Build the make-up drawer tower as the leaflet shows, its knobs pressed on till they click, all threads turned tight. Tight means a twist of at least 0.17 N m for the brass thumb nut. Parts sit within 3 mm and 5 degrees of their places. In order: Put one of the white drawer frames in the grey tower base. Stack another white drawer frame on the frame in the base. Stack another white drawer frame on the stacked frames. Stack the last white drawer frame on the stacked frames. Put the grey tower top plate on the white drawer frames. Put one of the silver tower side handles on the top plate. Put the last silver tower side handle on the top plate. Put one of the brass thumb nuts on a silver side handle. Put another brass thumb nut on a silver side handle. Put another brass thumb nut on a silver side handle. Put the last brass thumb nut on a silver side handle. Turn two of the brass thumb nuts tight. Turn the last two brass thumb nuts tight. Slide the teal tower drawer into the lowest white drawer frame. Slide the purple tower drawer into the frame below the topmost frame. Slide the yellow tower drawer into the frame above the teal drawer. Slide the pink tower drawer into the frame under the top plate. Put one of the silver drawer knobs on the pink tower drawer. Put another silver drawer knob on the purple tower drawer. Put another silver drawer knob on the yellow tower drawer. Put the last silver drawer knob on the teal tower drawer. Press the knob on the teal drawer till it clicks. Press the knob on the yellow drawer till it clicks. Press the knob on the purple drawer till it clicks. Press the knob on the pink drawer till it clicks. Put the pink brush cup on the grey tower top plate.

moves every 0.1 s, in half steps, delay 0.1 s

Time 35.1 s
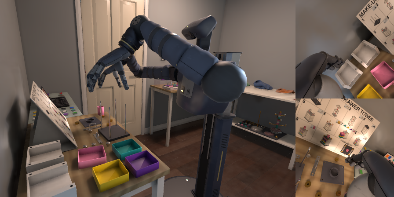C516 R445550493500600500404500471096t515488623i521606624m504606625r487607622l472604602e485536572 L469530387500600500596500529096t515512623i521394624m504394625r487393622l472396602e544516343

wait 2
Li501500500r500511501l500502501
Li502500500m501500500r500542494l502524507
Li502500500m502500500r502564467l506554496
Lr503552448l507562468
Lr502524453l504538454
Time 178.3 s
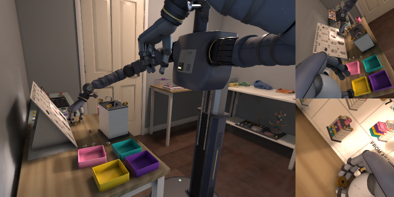C516 R393607485500600500438500422019t515529624i524563625m506563625r490541565l478539559e468531546 L507512371500600500571500429026t515474624i524433625m506433625r490460566l479461560e592493331

Ri498490497m499490496r500500497l501501497
Rt502517495m500490496r500500497
Rl500500498
Rr500500497l500500498
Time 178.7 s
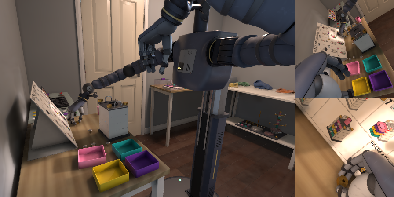C516 R393607485500600500438500422017t515531624i523563625m506563625r490541561l479540555e468531546 L507512371500600500571500429026t515474624i524433625m506433625r490460566l479461560e592493331

hold
R500496500i499491497r500501497l500501498
R500482500
R504462501500498500500
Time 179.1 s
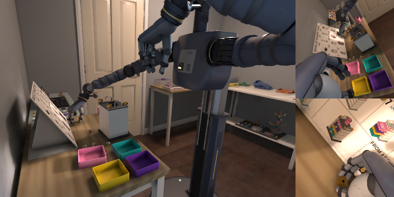C516 R393607485500600500438500422017t515530624i523562625m506562625r490541558l479540553e468531546 L507512371500600500571500429026t515474624i524433625m506433625r490460566l479461560e592493331

R521442499500490500500t501518494r499501498l500501499
R542428495500482500500
R560420492500472500500
R572418491500466500500e514460550
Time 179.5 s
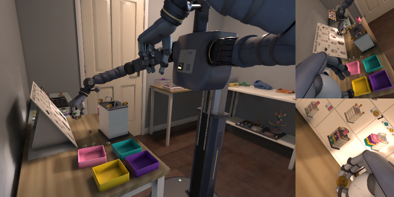C516 R397596485500600500443500418017t515530624i524562625m506562625r490542556l478542551e469526553 L507512371500600500571500429026t515474624i524433625m506433625r490460566l479461560e592493331

R576418492498464499500e514456547
R577420490498464499500e514464540
R577420490500464497500e513472531
R576420489501462498500e512470527
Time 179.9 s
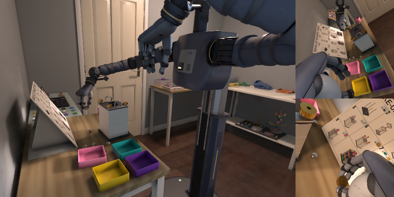C516 R413579483499600500465500406017t514530624i524562625m506562625r490542556l478542551e473518563 L507512371500600500571500429026t515474624i524433625m506433625r490460566l479461560e592493331

R577418490500462500500
R577420490498462499500
R577426490500464497500
R578438488500464497500
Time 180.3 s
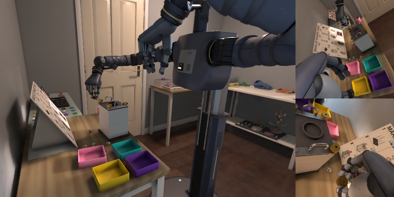C516 R429562481499600500492500400017t514530624i524562625m506562625r490542556l478542551e475512569 L507512371500600500571500429026t515474624i524433625m506433625r490460566l479461560e592493331

R578458488500462497500
R578480488501462498500
R578504488501462498500
R573522489498464499500t503518494r500501500
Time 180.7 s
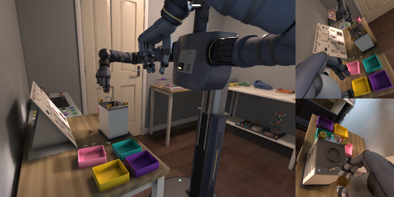C516 R446553478499600500519500402017t514530624i524562625m506562625r490542556l478542551e476510570 L507512371500600500571500429026t515474624i524433625m506433625r490460566l479461560e592493331

R551530494498476499500
R525532497500488500500
R508520499
R501508498
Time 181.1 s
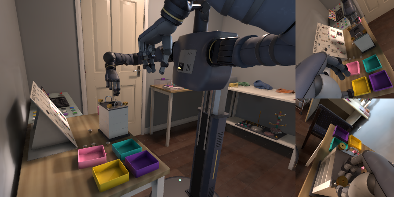C516 R456558477499600500536500407017t515530624i524562625m506562625r490543556l478542551e477512570 L507512371500600500571500429026t515474624i524433625m506433625r490460566l479461560e592493331

hold
hold
hold
hold
R499502502501500498500
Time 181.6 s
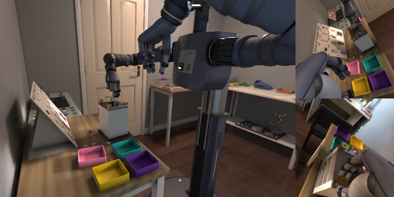C516 R457559477500600500537500407017t515530624i524562625m506562625r490543556l478542551e477512570 L507512371500600500571500429026t515474624i524433625m506433625r490460566l479461560e592493331

R499504502
R500506500
R500506500
R500508500
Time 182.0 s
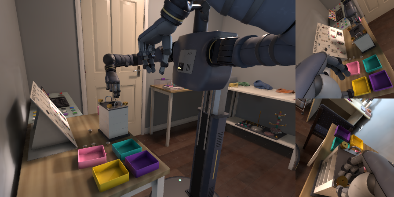C516 R456560477500600501537500407017t515530624i524562625m506562625r490543556l478542551e476513570 L507512371500600500571500429026t515474624i524433625m506433625r490460566l479461560e592493331

R500512500
R500512500
R500508500
hold
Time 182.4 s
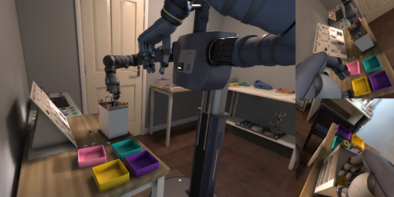C516 R456562477500600500537500407017t515531624i524562625m506562625r490543556l478542551e477513570 L507512371500600500571500429026t515474624i524433625m506433625r490460566l479461560e592493331

hold
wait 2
Rt502513497i499493498m500493498 L495504509500496500500
Rt500505499i500498499m500498499 L487512520500492500500t500502500i500498500m500498500
Rt500499500i500501500m500501500 L472522539500486500500
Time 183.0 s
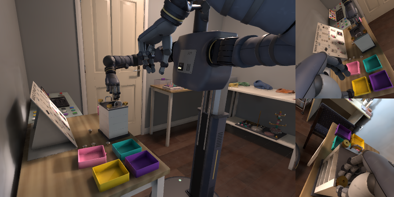C516 R456563477500600500537500407017t515530624i524562625m506562625r490543556l478542551e477514570 L507512372500600500571500430026t515474624i524433625m506433625r490460566l479461560e592493331

Rt500498500i500502500m500502500 L459532554500480500500
Rt500497500i500503500m500503500 L448542568500476500500
R502498501501498498500t500501500i499500500m500499500 L442548576500472500500
R502478501501494498500t500498500i500503500m500503500 L441550581500470500500e419498505
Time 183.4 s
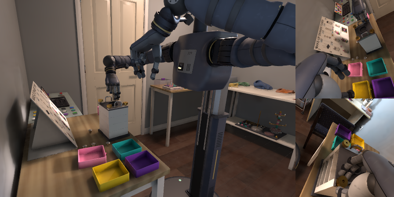C516 R456562477500600501537500407022t515528624i524564625m506565625r490543556l478542551e477514570 L499519382501600500580499440030t515476624i524431625m506431625r490460566l479461560e583493331

R500462500500488500500 L441548581500468503500e410494513
R500468500497478500500m500503499 L441548581500468503500
R500486500498468499500t500498500i500502500m500502500r500498504l500500502 L439550582499468502500
R498496499500462500500r500499504l501498505 L438550581499470502500
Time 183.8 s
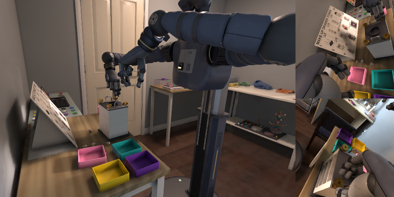C516 R457557477500600500545500411026t514526624i524567625m506568625r490543556l478542551e475512568 L486529399501600500591500459030t515476624i524431625m506431625r490460566l479461560e564493333

R498496499500462500500i500502500r500497504l500499503 L436550580500470500500
R500496500500462500500r500499505l501498505e478500470 L438550578502468501500
R501496498500462500500t501499500r500499505 L439550579500468503500
R500496500500462500500l501499504 L441550581499468502500e399516575
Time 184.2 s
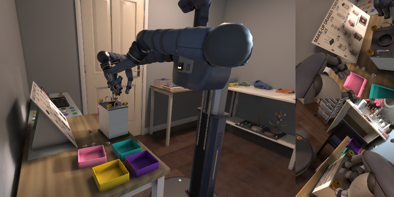C516 R456556477501600500568500427029t514525624i524569625m506569625r490540561l478540556e471514562 L473540417501600500598499481030t515476624i524431625m506431625r490460566l479461560e540497343

R502498501500462500500r500500502l500500502 L442548579500470500500
R500498500500462500500r500500501 L445542572500472500500
R501496498500462500500r500500501 L453538562499476502500
R501496498500462500500 L468526543500482503500
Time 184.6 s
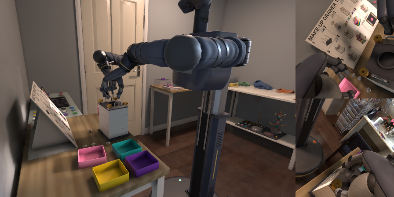C516 R456556477500600500586500449030t515524624i524569625m506569625r490540565l479539559e467515556 L461550433501600500600499503030t515476624i524431625m506431625r490460566l479461560e521501360

R501496498500462500500 L483516525500490503500
R501496498500462500500 L493506509
R501496498502462501500 L499502502500498500500
R501496498502464501500e487492472
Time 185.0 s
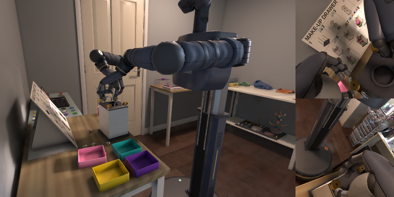C516 R456555477500600500597499475030t515524624i524569625m506569625r490540566l478539559e464516549 L456554440500600500599500511030t515476624i524431625m506431625r490460566l479461560e515504369

R501498498500464500500e486482473
R500498500500466500500e486476479
R502498501500470500500e488476483 L502500501
R500496500500480500500
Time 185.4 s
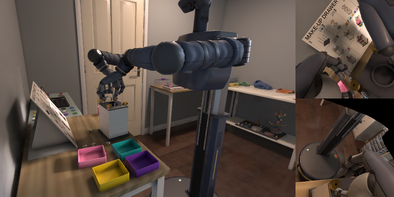C516 R457554477500600500600500501030t515524624i524569625m506569625r490540566l478539559e461513544 L456554440500600500599500512030t515476624i524431625m506431625r490460566l479461560e515504369

R500498500500488500500e495484493
hold
hold
hold
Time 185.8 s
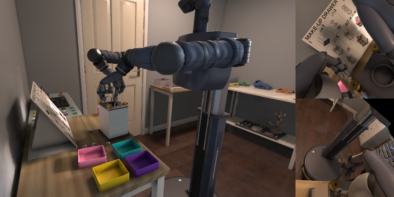C516 R457554477500600500599500512030t515524624i524569625m506569625r490540566l478539559e460509542 L456554440500600500599500512030t515476624i524431625m506431625r490460566l479461560e515504369

R500520500 L498520499
R500538500 L498538499
R498542499 L498542499
R500532497 L498534499e502514501
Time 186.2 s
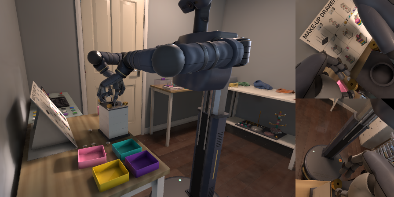C516 R457558477500600500599500511030t515524624i524569625m506569625r490540566l478539559e460511542 L456558440500600500599500512030t515476624i524431625m506431625r490460566l479461560e515506369

R500518500 L500520500e501502498
R502506501
hold
hold
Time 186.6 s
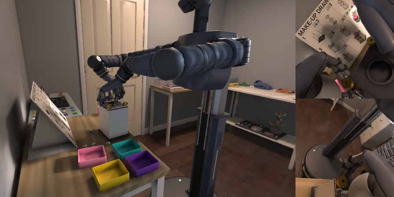C516 R456562477500600500599500511030t515524624i524569625m506569625r490540566l478539559e460513542 L456563440500600500599500512030t515476624i524431625m506431625r490460566l479461560e515508369

Rt500502500i500498500m500498500 Lt500499500
Rt500504499i499499500r500500499 Lt501495499i500503499m500502499r500500499l500500499
Rt500502500i500498500r500501500 Lt500498500i500502500m500502500r499500500l500499500
Rt500502500m500499500 Lt501496500r500500499l500500499
Ri500498500m500497500r500500501 Lt500499501i500502501m500502501r500500501l500500501
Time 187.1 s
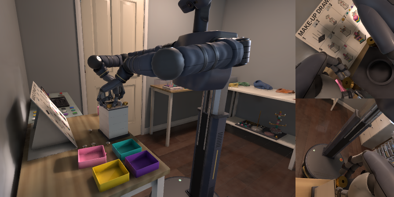C516 R456562477500600500599500511026t515527624i524568625m506567625r490540566l478539559e460513542 L456563440500600500599500512025t515473624i524433625m506432625r490460566l479461559e515508369

Rt500503500i500496500m500496500 Lt500497500i500504500m500504500
Rt500503500 Li500501500m500501500r500500501l501500500
Rt500501500i500501500m500500499 Lt500494498i499502499m500501499r500500498l500500498
Rt500505499i499500500m500499499r500500498l501500499 Lt501490497i499503498m500502498r500500497l501500497
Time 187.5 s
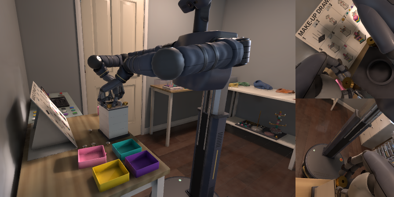C516 R456562477500600500599500511021t515528624i524564625m506564625r490540566l478539559e460513542 L456563440500600500599500512021t515472624i524435626m506435625r490460567l479461560e515508369

Rr500500497l501500497 Lr500500497
R501500498500506500500m500498500 L500500500500508500500t501490497i500505499m500504499r500500497l501499497
R501500498500544500500i500499500r500500497 L498500499500546500500r500500497
R500500500500586500500m500498500r500500497l500500498 L498498499500586500500r500500497l500500498
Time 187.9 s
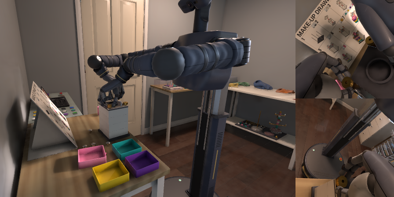C516 R456562476500600500600500506021t515529624i523565625m506564625r490540564l479539557e460513542 L456563440500600500600500506018t515469624i524436625m506436624r490460563l479460556e515508369

R500500503500596500500t501505499i500498500l500500498e531492576 L500498500500596500500m500502500r500500497l500500498e531470458
R500500503500586500500t502506498i500498499m500498499r500500497l500500498 L500500500500588500500l500500498
R499500502498580499500t502507498i500498499m500497499l500501498 L500500500503580500500t499491498r500499497l500499498
R500500500498578499500t502508498i500497499m500496498r500501497l501501498 L500500500503576500500i499505499m500503499l500499498
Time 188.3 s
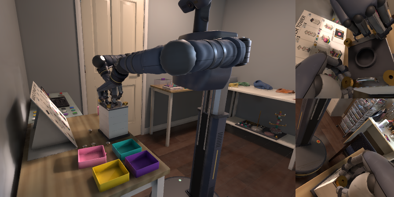C516 R456563476500600500583500445019t514530624i523564625m506563625r490540560l479539555e466512555 L456563440501600499583499444018t516469623i524436625m506437624r490460559l479460554e521503361

R502498501500578500500t502509498l501501498 L499498502502576501500
R502498501500578500500i499496499m500495498r500501498l500501498 L499498502500578500500t500490498r499499498l500499498
R502500501499580502500t503510498r500501498 L499500502500582500500e485558532
R502500501499584502500t502508498m500496499 L500500500502586501500t500491498r500499499
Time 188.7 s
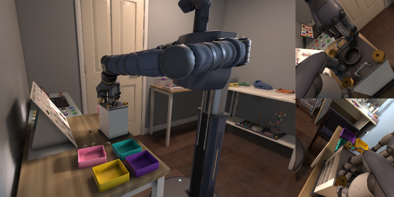C516 R456563477500600501540500408018t514530624i523564625m507563624r490541558l479541552e474510568 L455562440501600499541499409018t516470624i524436625m506437624r490459557l478459551e520506362

R502498501498562499500t501503500i500499500m500498500r500500501 L502500501502564501500t500496499i500502500m500501500l500500501
R500498500498530499500t500499500i500501500m500501500l501500501 L500500503500532500500t500501500i500499500m500499500r501501501
R500500500500482500500t500498500i500502500m500502500e490496490 L502500501498484499500t500502500i500498500m500498500r500501501
R500500500502440501500t500498500i500502500 L501500498498440499500t499502500i500497500m500497500
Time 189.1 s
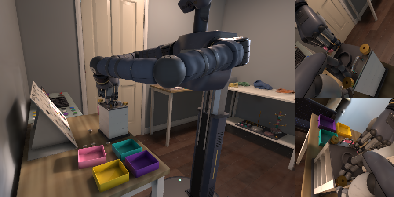C516 R456562477501600500507500400020t514529624i523565625m507564625r490541558l479541552e480508574 L455563440500600500507500400020t516472625i524436626m506437624r491459557l478459552e517513368

R501500498500416503500 L501500498500416500500
R501500498500414500500t500499500 L501500498502414501500
R501500498500418500500 L502500501502418501500t500501500i500499500m500499500r500500502l501501502e520504478
R500500500500416500500m500502500r500500502l500499502 L503500502500416500500i500499500r500501506l500501502e514548498
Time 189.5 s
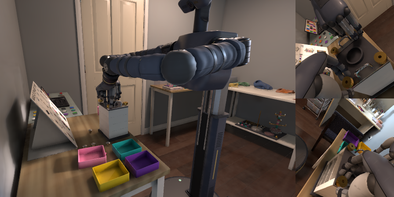C516 R456563477500600500560500420023t514528624i523566625m507565625r490541558l479541553e473510566 L455563439500600500560500420024t515473624i524433626m506434624r490459557l478459552e521509361

R500500500500408500500t501499500i500501500 L502500501500408500500t500501500m500498501l501503504e508582519
R501500498500400500500t501503500i500497500m500498500r500499507l500498507 L498500499500400500500t500496500i500504500m500503501r500500507l501502506e496578537
R501500498500394500500i500499500l500499505 L500500497500392500500t500495499i499503499m500501500r500499503l501501505
R500500500502404501500t501508499i500497500m499496499r500500502l500500502e467496423 L500498500499402502500t500499500i500502500m500501500r500500502
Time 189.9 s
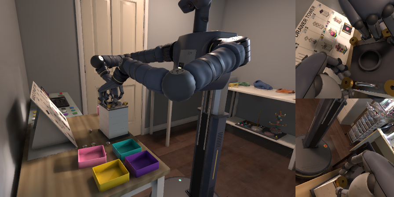C516 R456562476500600499597500476023t515528624i524565625m507565625r491540563l479539557e464513552 L456563440500600501597500475022t515472624i524434626m506434625r490460565l479462558e523522364

R500500500502442501500t501511497i500497499m499496498r500500497l501500497 L500498500499440502500t500499500i500502500m500501500
R500500500502494501500l501500497 L500500500498492499500t501494498i500504499m500503499r500500499l500499499
R503500500502552501500t500510498i499495499m500495499r500500497l501501498 L501502498497552498500t501489497i499506498m500505498r500500497l500500497
R503500500500592500500i499496499r500500497l500500498 L500500500498592499500t501489497
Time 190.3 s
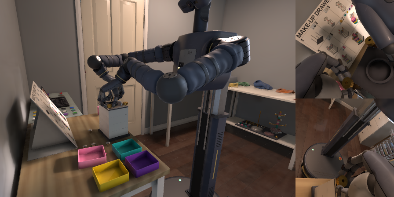C516 R456563476500600500600500504018t516530624i524564625m506563624r491540562l479539556e460513542 L456563440500600500600500503019t515471624i524437625m506436625r490460565l479461559e520526371

R502498501500602500500t500510498l500500498e538494584 L500498500500602500500i499504499r500500497l501500497
R500500500500598500500t500509498r499500497l500500498 L500498500500598500500r500500497e513468467
R500500500500594500500t501510497i500498499l500501498 L500498500502594501500i499505499l501499498
R500500500497590500500t501509497m500496498r500501498l500501498 L498498499503590500500m500504499r500500497l500500498
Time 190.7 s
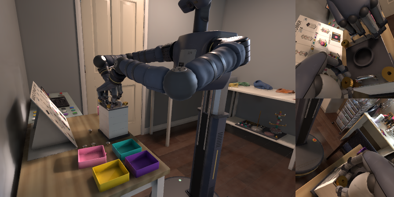C516 R456563476500600501578501437018t515530624i523563625m506563625r490540559l479540553e467512557 L456563440500600499577499437018t515470624i524437625m507437624r491460561l479461555e524521362

R500500500497588500500t500507498i500499500m500498499 L498498499501588498500l500500498
R500500500500592500500i499498500m500497499r500501499l500501499 L500498500500592500500r500499497l500500498
R500498500500586500500t501508498m500496499r499501499l500501499 L500500500502588501500e466494542
R500498500498554499500t501509498i499497499 L500498500502556501500
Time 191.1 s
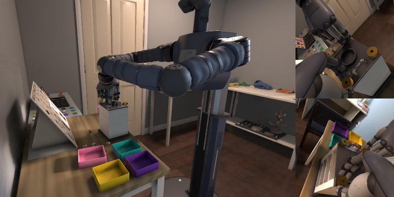C516 R456563477500600501523501403019t515530624i524564625m506563625r490541557l478541552e477509571 L456563440500600500523500403018t516470624i524437625m507437625r491460558l479460553e520520366

Ri499496499m500494498r500501499 Lt499490498r499499499l500499499
Rr500502499
hold
Rt500507498i500497499m500497498r500501500 L500500500500500500500t500493498i500503499m500502499r500499499
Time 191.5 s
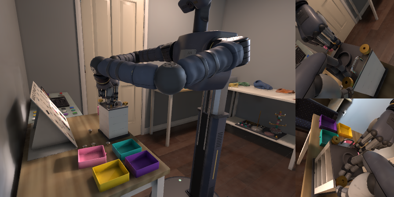C516 R456562477500600500507500400018t515530624i523564625m506563625r490543556l478542551e480507574 L456563440500600500507500400018t515470624i524437625m507437625r490459557l479459552e518519369

R500500500500506500500t500502500i500499500m500499500r500499500 L500500500500506500500t500498500i500501500m500501500r501500500
R500500500500500500500t500499500i500501500m500501500 L500500500500500500500t500501500i500499500m500499500
R500500500502464501500t500498500i500503500m500503500r500499500e484500485 L500500500500464500500t500503500i500498500m500498500r500501500
R500500500502426501500t500497500i500503500m500503500 L500500500500426500500t500503500i500497500m500497500
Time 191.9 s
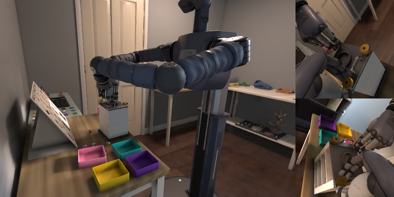C516 R456562477500600500509500400021t515529624i524565625m506564625r490542556l478542551e480507574 L455563440500600500509500400021t515472625i524436625m507436625r491459557l479459552e517519370

R500500497500410500500i500502500 L501500498500410500500
R501500496498410499500 L503500500500412500500t500501500i500498500r500501502l500501502e525506472
R501500498500410500500m500502500r500499504l500499503 L503500502500412500500m500499500r500500504l501502503e521546496
R502500501500404500500 L500500503500404500500t500501500i500499500m500499500r500501503l500501505e516586525
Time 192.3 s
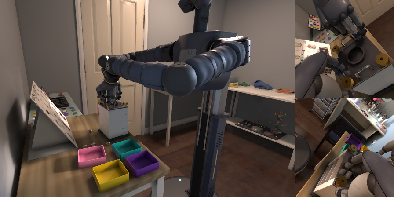C516 R456563476500600500567500425026t515526624i524567625m506566625r490542556l478542551e472510565 L456563439500600499566499425025t515474625i524433625m507433625r490460558l479460553e523518362

R500500500500396500500t500504500i500497500m500496500r500499509l501498508 L500500500500394500500t500496500i500504500m500504500r500500507l500500506e505584545
R500500500502390501500i500499500m500498500 L500500497500388500500t500495499i500502500m500502500
R501500498502396501500t500508498i500497499m500496499r500500503l501499503e465498418 L498498499499394502500t500496500i500503500m500502500
R501500498502434501500t500501500i501500500m500499500r500500502l500500501 L500500500499430502500
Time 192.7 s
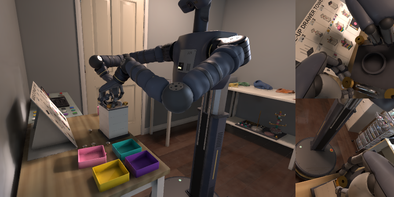C516 R456562477500600499600500492022t516528625i524566625m506565625r490540565l479539559e463513548 L456563439500600501600500491021t515471624i524435626m507435625r491460565l479461559e524533369

R500500500502482501500t500506499i500498500m500498500r499500500 L502500501499480502500t501493498i499504499m500503499r499500499l500500499
R502502501502542501500t500509498i499496500m500496499r500500497l500500498 L502502501498540499500t502488496i499505498m499505498r500500497l501500497
R502502501500588500500t500511497i499495499m500495498r500500497 L500502500498588499500
R502500501500608500500t501510497i499497499m500496498r500500497e538494587 L500500500498608499500i499505499r500500497
